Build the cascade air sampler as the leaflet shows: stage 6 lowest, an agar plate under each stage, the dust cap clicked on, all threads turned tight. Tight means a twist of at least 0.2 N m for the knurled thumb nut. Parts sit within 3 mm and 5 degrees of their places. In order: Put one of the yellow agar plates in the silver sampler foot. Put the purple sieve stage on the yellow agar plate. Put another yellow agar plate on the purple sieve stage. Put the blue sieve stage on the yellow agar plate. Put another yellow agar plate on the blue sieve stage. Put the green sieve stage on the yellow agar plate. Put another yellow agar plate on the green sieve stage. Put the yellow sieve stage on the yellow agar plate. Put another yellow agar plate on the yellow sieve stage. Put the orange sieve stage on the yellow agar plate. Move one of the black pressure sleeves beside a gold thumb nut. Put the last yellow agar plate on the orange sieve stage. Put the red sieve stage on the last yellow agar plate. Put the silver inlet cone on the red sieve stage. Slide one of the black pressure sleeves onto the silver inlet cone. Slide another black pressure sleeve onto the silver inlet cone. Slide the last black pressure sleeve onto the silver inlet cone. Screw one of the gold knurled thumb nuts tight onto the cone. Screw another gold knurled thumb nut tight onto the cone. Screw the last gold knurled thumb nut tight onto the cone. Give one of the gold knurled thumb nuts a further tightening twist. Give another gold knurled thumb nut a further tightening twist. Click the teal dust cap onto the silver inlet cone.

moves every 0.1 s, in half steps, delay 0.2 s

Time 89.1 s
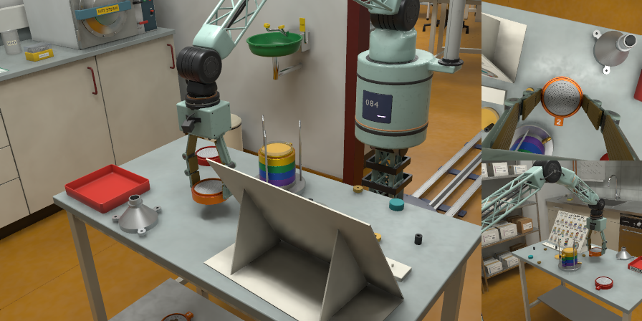C526 R467663561499600499421500561107e537520637

R538378522502496499500
R566394539502492499500
R589414554502492499500
R599426558503492497500
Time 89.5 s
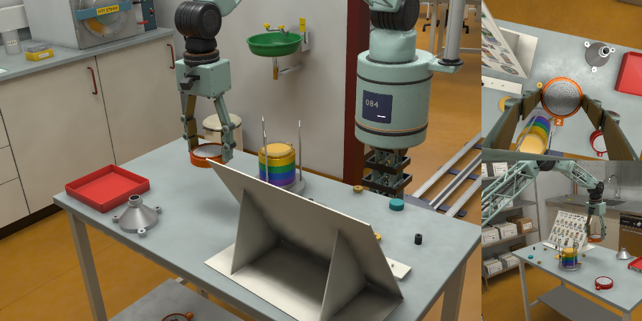C526 R470637562499600499420500561107e544504643

R605436563504490494500
R608440564506490493500
R610448565505490496500
R608470564505492496500
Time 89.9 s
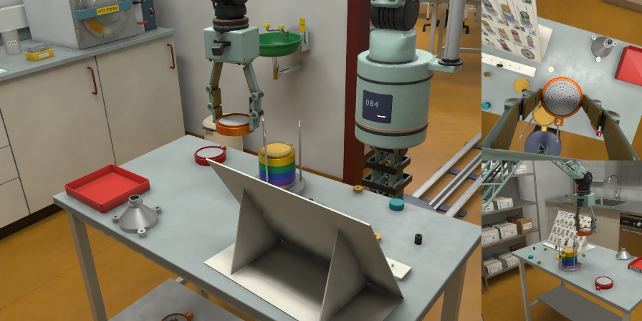C526 R490621574498600498417499555107e559480654

R588524552505494496500
R560580535504496494500
R529618515
R510616505
